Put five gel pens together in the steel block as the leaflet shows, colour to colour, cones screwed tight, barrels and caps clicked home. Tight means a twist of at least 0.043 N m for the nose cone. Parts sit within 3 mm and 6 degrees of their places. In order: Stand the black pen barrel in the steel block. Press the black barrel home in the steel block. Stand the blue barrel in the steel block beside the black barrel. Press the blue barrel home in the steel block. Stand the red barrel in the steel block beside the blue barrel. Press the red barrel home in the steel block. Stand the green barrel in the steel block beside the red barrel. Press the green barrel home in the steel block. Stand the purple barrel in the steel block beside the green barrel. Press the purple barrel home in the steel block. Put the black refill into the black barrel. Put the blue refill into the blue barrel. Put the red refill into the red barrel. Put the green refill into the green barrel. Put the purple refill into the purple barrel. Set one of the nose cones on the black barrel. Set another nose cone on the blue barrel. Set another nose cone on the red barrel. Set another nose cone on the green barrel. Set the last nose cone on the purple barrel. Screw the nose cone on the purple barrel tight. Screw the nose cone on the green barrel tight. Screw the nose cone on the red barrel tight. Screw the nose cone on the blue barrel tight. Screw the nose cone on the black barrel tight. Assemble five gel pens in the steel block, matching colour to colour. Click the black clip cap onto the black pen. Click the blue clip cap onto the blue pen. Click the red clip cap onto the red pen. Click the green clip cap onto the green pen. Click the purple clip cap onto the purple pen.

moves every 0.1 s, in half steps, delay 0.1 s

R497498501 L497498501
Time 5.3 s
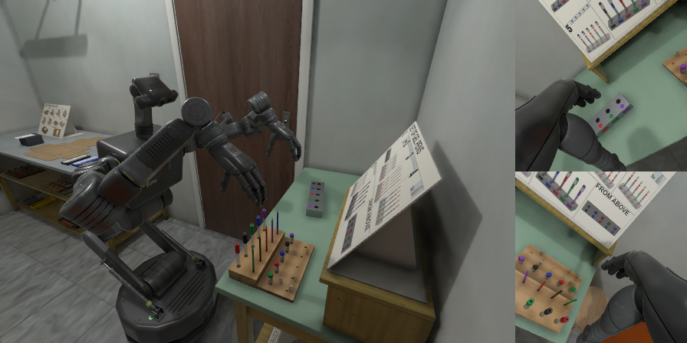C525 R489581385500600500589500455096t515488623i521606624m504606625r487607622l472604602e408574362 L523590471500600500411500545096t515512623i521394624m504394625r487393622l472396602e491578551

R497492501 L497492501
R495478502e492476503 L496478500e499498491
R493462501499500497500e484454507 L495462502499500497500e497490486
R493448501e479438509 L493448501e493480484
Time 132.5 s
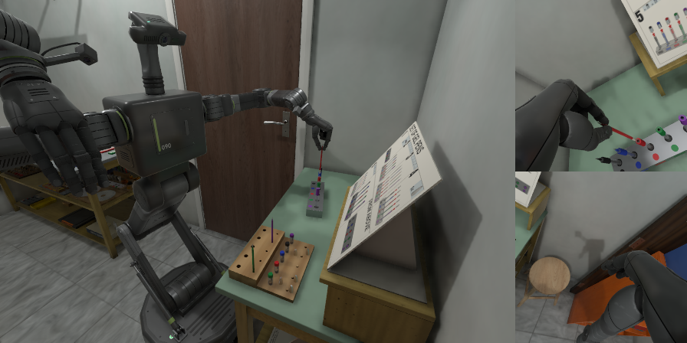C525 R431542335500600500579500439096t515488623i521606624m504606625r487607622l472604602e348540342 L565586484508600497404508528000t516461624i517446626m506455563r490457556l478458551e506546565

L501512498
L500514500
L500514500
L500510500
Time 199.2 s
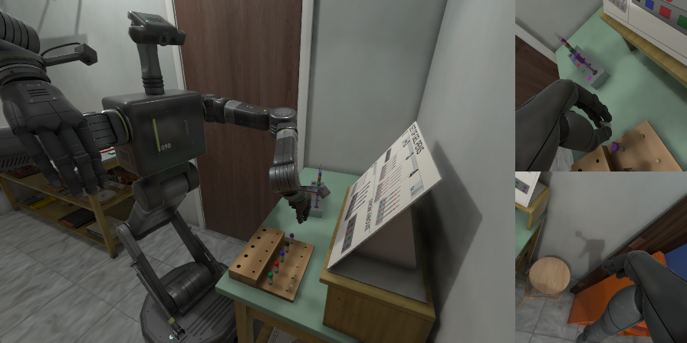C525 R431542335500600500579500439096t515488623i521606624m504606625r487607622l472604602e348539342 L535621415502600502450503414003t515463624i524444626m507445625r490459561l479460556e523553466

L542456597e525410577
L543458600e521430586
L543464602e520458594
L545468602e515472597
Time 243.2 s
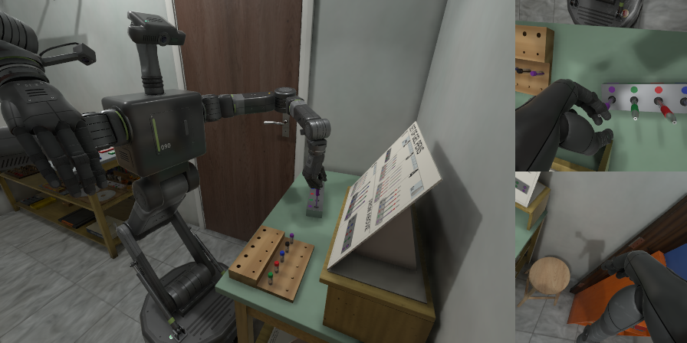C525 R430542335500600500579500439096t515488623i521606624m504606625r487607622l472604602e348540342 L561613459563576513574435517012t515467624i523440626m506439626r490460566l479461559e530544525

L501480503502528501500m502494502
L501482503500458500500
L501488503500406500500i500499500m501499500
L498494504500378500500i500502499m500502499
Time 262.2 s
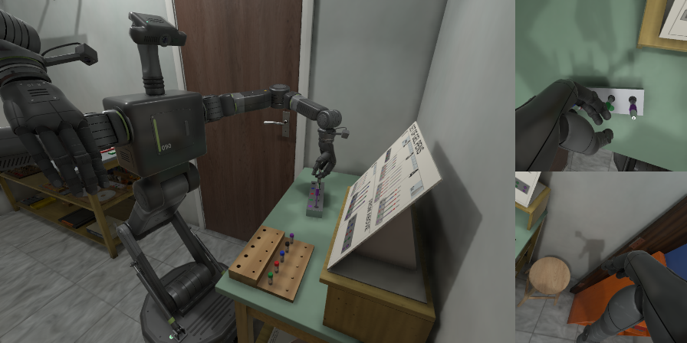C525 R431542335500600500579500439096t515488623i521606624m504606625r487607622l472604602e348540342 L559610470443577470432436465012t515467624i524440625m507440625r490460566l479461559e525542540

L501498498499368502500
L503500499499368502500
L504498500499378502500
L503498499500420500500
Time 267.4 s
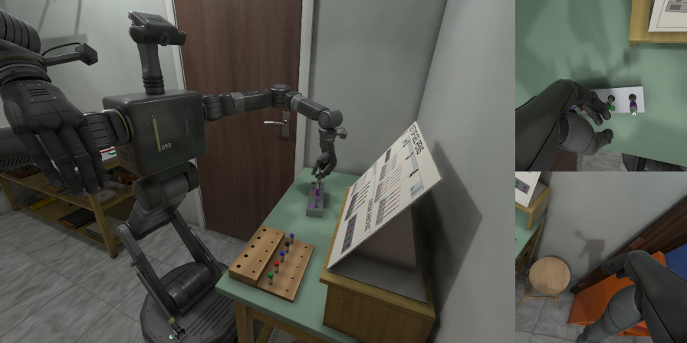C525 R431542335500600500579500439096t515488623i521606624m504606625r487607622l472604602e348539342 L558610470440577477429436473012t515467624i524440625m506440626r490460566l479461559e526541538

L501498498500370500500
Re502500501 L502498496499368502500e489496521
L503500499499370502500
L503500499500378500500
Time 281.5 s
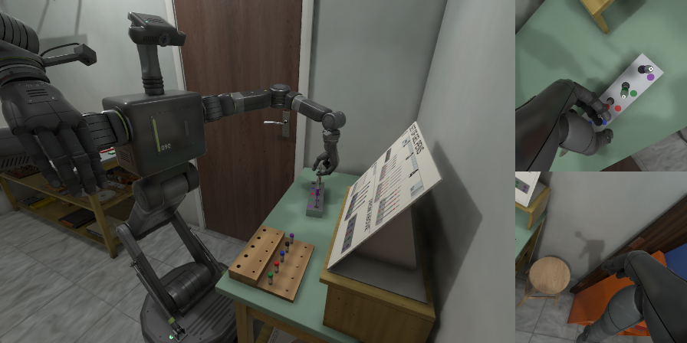C525 R430542335500600500579500439096t515488623i521606624m504606625r487607622l472604602e348539342 L563613485451577541440437549011t515467624i524441625m506440625r490460566l479461559e526541537

L502512505501632503500i500490502e507498483
L502512505501632503500
L502512505502632501500
L502512505502632501500
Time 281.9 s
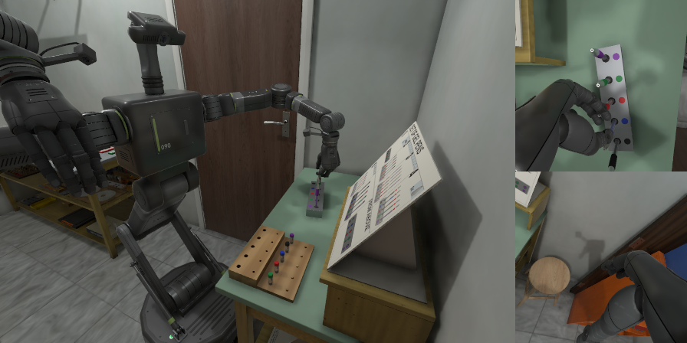C525 R430542335500600500579500439096t515488623i521606624m504606625r487607622l472604602e348539342 L565612486494577563492436577011t515467624i524441625m506440625r490460566l479461559e527541535

L502512505504632502500i500490502e493502517
L502512505504632502500e492500519
L503512503502632501500i500489502e490500524
L503512503502632501500
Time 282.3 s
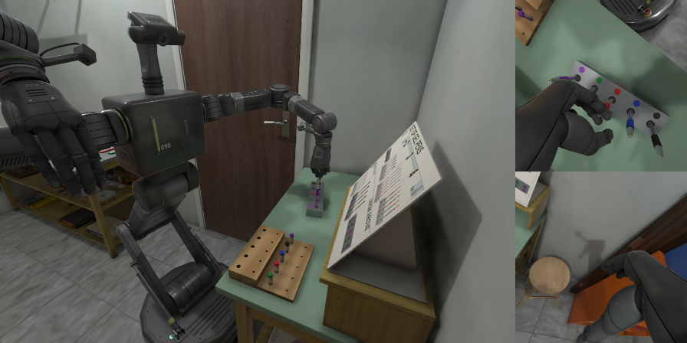C525 R430542335500600500579500439096t515488623i521606624m504606625r487607622l472604602e348539342 L567612485547577544554436554012t515467624i524441625m506439625r490460566l479461559e525541538

L503510503502624501500
L502496505504582502500m502494502
L500482504504528502500i500490501
L501482503502458501500m502497502
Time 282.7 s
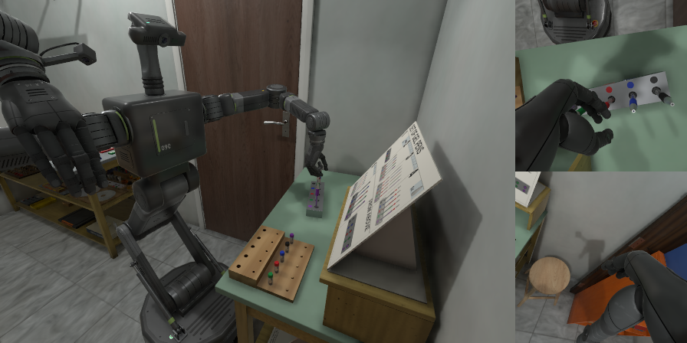C525 R430542335500600500579500439096t515488623i521606624m504606625r487607622l472604602e348539342 L568611484564577505576436507016t515467624i524435627m507436627r490460566l479461559e522542544

L502490501500406500500i500498500m501500501e513488473
L499496502500378500500i500502500m500503500e516488466
L497496501500370500500i499504500m500504499
L495498502500368500500i499505499m500505498
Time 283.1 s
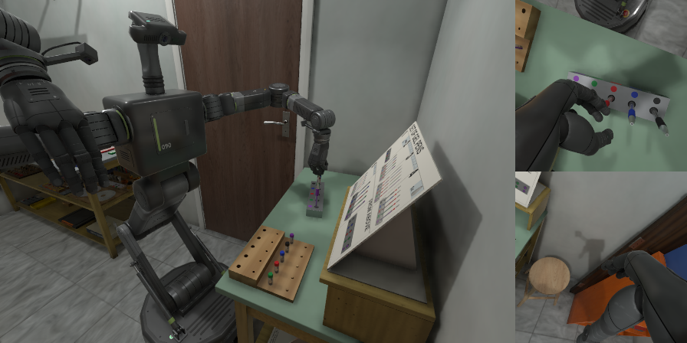C525 R431542335500600500579500439096t515488623i521606624m504606625r487607622l472604602e348539342 L568610486549577542558436550018t515467624i525433627m508434628r490460566l479461559e524540540

L497498501500370500500i499504499m499505498e508498481
L497500501500370500500i499504499m499504498
L497498501500370500500
Re499500502 L496498500500370500500i500503500e500498500
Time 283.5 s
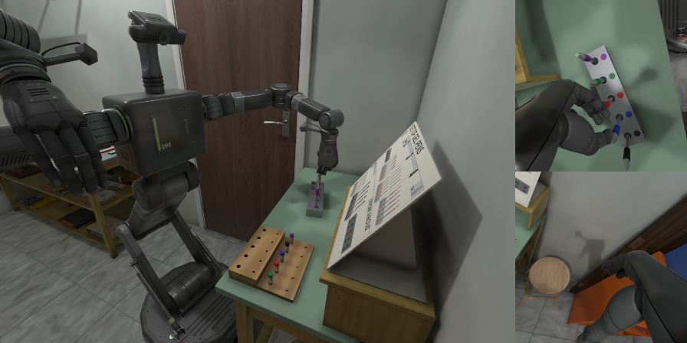C525 R431542335500600500579500439096t515488623i521606624m504606625r487607622l472604602e348539342 L565610487497577564497436577013t515467624i523438626m507440626r490460566l479461559e526540536

Re506506496 L496498498500372500500
L496498498501370498500
L498498499501370498500
L498500499500370500500e488502530
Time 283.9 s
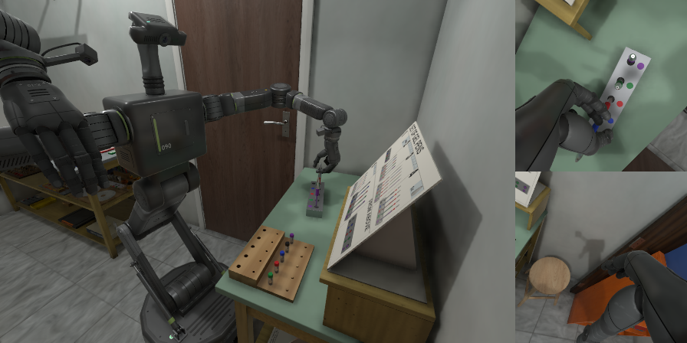C525 R431542335500600500579500439096t515488623i521606624m504606625r487607622l472604602e348540342 L563610485448577538439436546011t515467624i523440626m506440625r490460566l479461559e526540537

L499500497500370500500
L499498497500370500500i500499500
L499498497500368500500e483504536
L501498498500370500500
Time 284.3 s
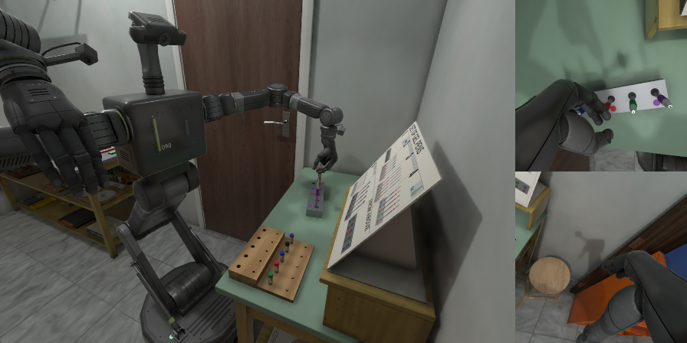C525 R431542335500600500579500439096t515488623i521606624m504606625r487607622l472604602e348539342 L562610482440577476429436472011t515467624i523440626m506440625r490460566l479461559e522541546

L502498496500372500500
Re499500502 L501500498499372502500e483502526
L501500498499368502500
L503498499500370500500
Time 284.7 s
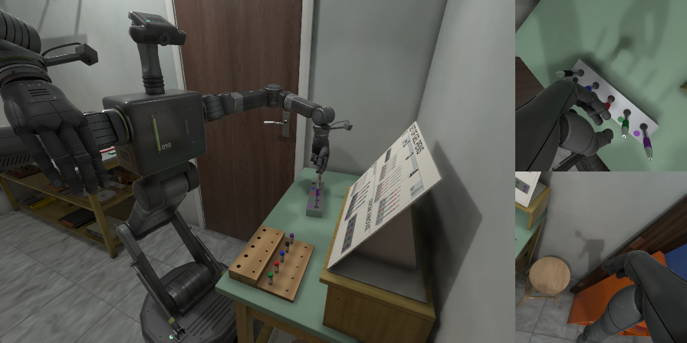C525 R431542335500600500579500439096t515488623i521606624m504606625r487607622l472604602e348539342 L564610481474576441469435430012t515467624i523440626m506440625r490460566l479461559e519542550

L503498499500378500500
L503498499499420502500
L503500499499464502500
hold
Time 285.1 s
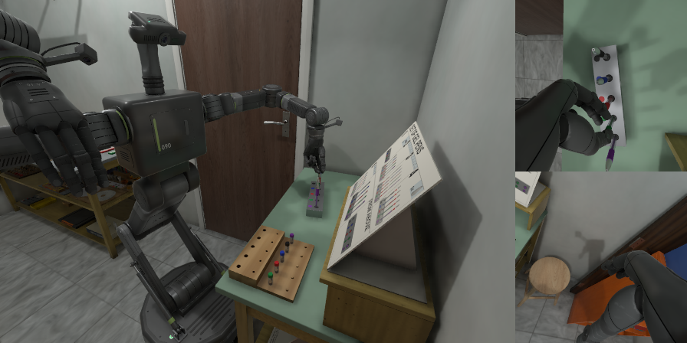C525 R431542335500600500579500439096t515488623i521606624m504606625r487607622l472604602e348539342 L566609480517576437520435426012t515467624i523440626m506440625r490460566l479461559e517542552

hold
Lm500499500
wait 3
Lm500498501
hold
hold
L500518500
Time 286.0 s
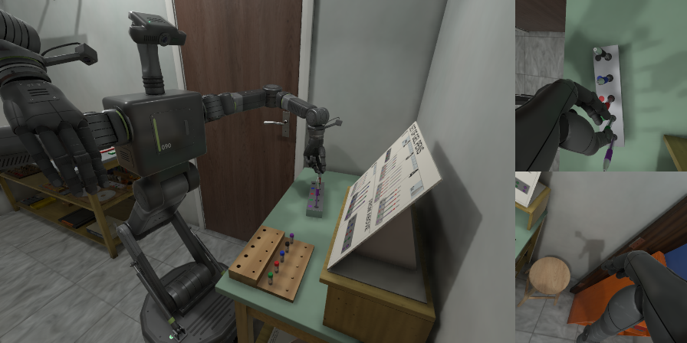C525 R431542335500600500579500439096t515488623i521606624m504606625r487607622l472604602e348539342 L566610480518576438521435427012t515467624i523440626m506440625r490460566l479461559e517542552

L500532500500508500500e507500494
L500528500500550500500e507498494
L498512499500596500500e505498493
L497510501500624500500e507502488
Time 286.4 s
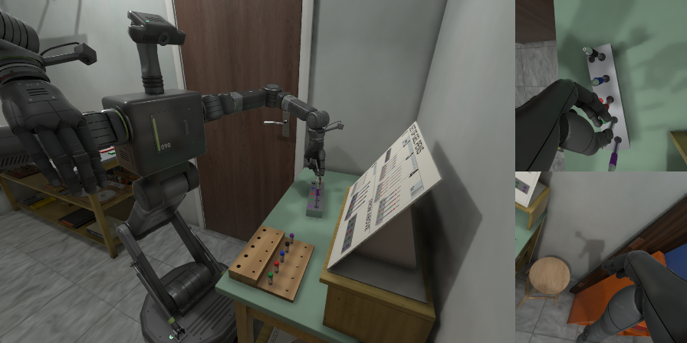C525 R430542335500600500579500439096t515488623i521606624m504606625r487607622l472604602e348539342 L565613480498576435497435424008t515467624i523444624m506444624r490460566l479461559e518542551

L499510502500630500500i501494501m501494502e512500481
L498508504500630500500i501494502m501493503e517498474
L497508503502632501500i501492502m501492503
L497508503502632501500m501491503
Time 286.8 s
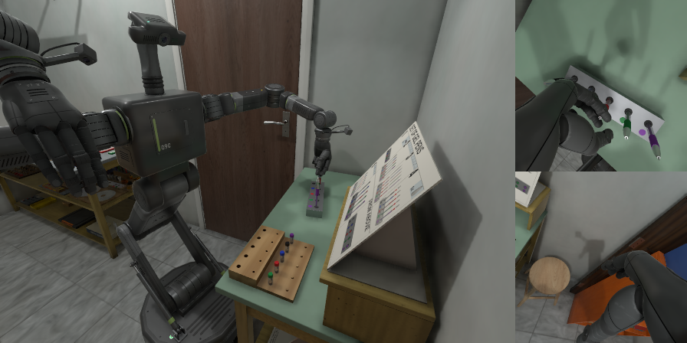C525 R430542335500600500579500439096t515488623i521606624m504606625r487607622l472604602e348539342 L563613481453576455444435448008t515467624i524444624m506444624r490460566l479461559e520542548

L498508504500630500500i500491502m502491503
L498510504500630500500m502491503e520498463
L500510504500632500500i500491503m502491504e517494464
L500510504502634501500i500491503m502491504
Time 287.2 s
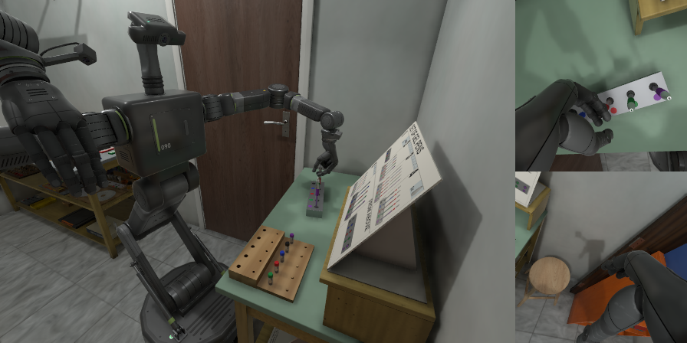C525 R430542335500600500579500439096t515488623i521606624m504606625r487607622l472604602e348539342 L562613483437577508424436510009t515467624i524442624m506442624r490460566l479461559e524542541

L500510506501632503500i500491503m502491504
L500512506501632503500i500490502
L501512507502632501500m502491503e505500489
L502512505502630501500i500490502e503498493
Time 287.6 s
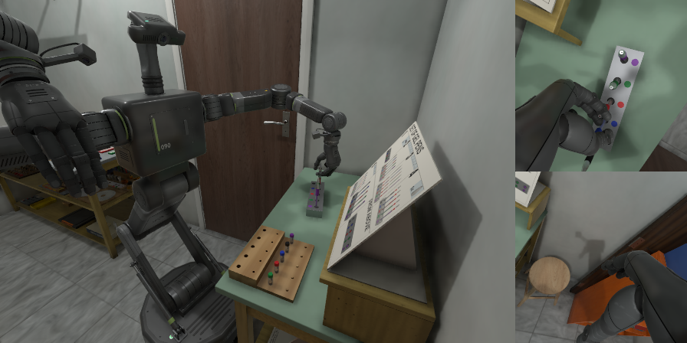C525 R430542335500600500579500439096t515488623i521606624m504606625r487607622l472604602e348539342 L564613485467577555460436566010t515467624i524442625m506441625r490460566l479461559e526542536

L502512505502630501500e499500502
L502512505501630503500m502491503e495502511
L502512505501634503500i500489502e492502519
L503512503502632501500i499489502e491504522
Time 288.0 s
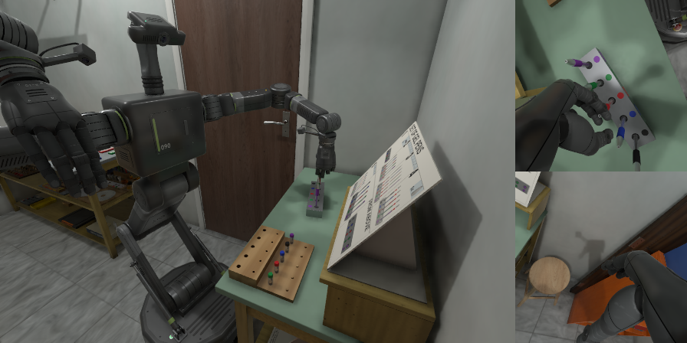C525 R430542335500600500579500439096t515488623i521606624m504606625r487607622l472604602e348539342 L566613486523577560526436572011t515467624i524441625m506440625r490460566l479461559e526541536

L503512503502630501500e490504524
L503512503504630502500
L503510503504624502500
L503496503502582501500
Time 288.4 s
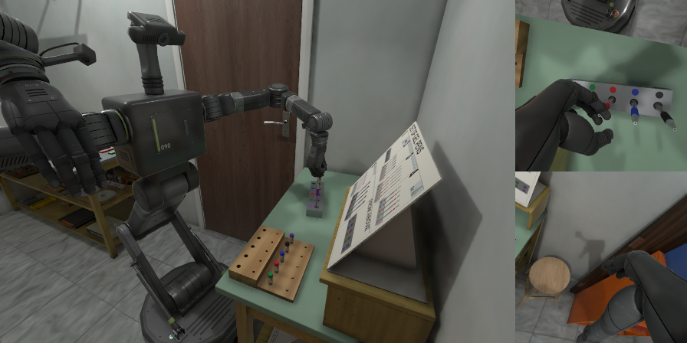C525 R430542335500600500579500439096t515488623i521606624m504606625r487607622l472604602e348539342 L568612484561576520572435525012t515467624i524440625m506439626r490460566l479461559e524541541

L503482503502528501500
L503482503500458500500
L501490503500406500500i499498500m502499500e516490472
L498494499500378500500i499502500m501504499e517488464
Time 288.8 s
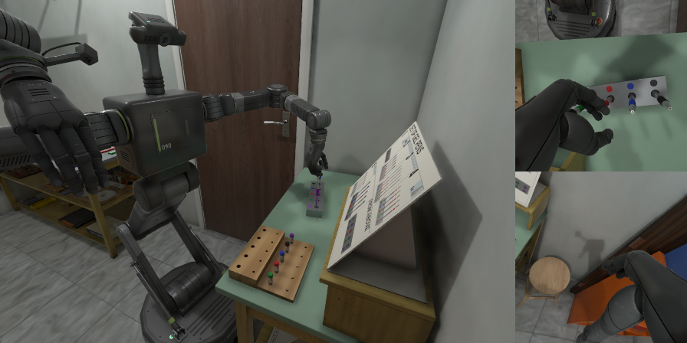C525 R431542335500600500579500439096t515488623i521606624m504606625r487607622l472604602e348539342 L569610484562576518573436522021t515467624i524431627m507431628r490460566l479461559e523542544

L496496498500370500500i499504499m500506498
L496496500500368500500i499505499m500507498
L495498502500370500500i499505499m500506498
L497498501500372500500i500504499m500505498e505496487
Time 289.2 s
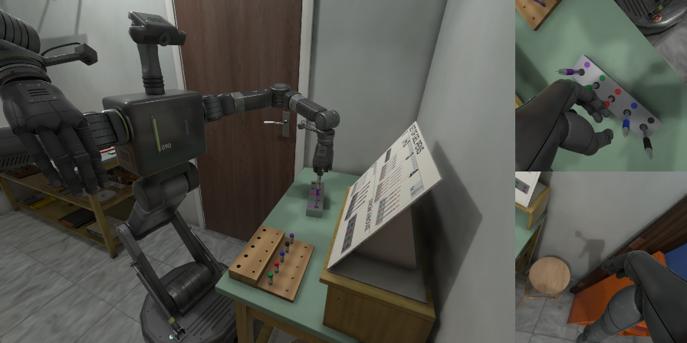C525 R431542335500600500579500439096t515488623i521606624m504606625r487607622l472604602e348539342 L566610486519576562522436573015t515467624i523437626m507438626r490460566l479461559e526541536

L497500501500370500500i500504499m500504498
L498498499500370500500m499502499
L496500500500368500500m499500500e495500511
L496498500501370498500
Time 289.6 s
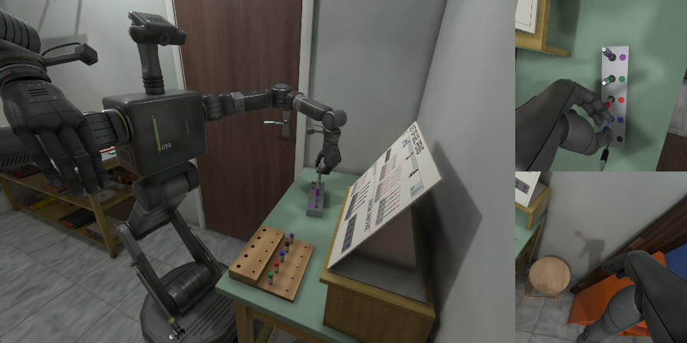C525 R431542335500600500579500439096t515488623i521606624m504606625r487607622l472604602e348539342 L564610486469576557464435567011t515467624i523440625m507441625r490460566l479461559e526541535

L496498498501372498500
L499500497500370500500e488502530
L499500497500370500500
L501498498500370500500
